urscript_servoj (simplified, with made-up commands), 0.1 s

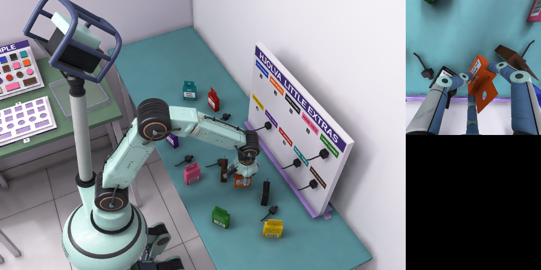R joints 17 15 101 12 54 -93, 450 -105 933, 5 11 -99, 34 93 12, 46, tips 0 -10 147, 37 17 148, -38 18 148. Torso joints 185. Base. Camera -35 -839 2231, 26 59 -76, 91 -42 -2
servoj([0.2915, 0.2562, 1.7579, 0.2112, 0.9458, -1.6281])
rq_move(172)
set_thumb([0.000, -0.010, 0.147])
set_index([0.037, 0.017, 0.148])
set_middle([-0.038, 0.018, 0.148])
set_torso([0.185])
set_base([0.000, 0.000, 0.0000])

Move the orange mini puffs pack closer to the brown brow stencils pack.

servoj([0.3401, 0.2200, 1.8811, 0.2272, 0.8648, -1.5688])
rq_move(199)
set_thumb([0.000, -0.010, 0.146])
set_index([0.022, 0.015, 0.145])
set_middle([-0.022, 0.015, 0.146])
set_base([0.000, 0.000, 0.0003])
